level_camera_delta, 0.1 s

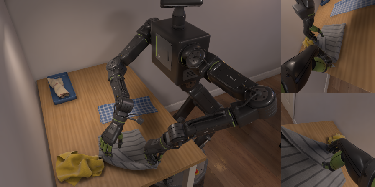R -148 850 694, -1 100 -1, -61 -1 -79, 44, tips 15 18 124, 21 76 126, 4 77 125, -13 77 122, -28 79 109. L 37 827 628, 7 100 -4, 90 -8 -42, 0, tips 14 -36 125, 21 -49 125, 4 -49 127, -13 -47 122, -27 -49 110. Base. Camera 1672, -2 60 80, 100 4 0

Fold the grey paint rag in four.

R499502500500501500499t500500500i500501500m500500500r500500500l500500500 L500500500500500500501t502487497i499506498m500505498r500500500l500500500
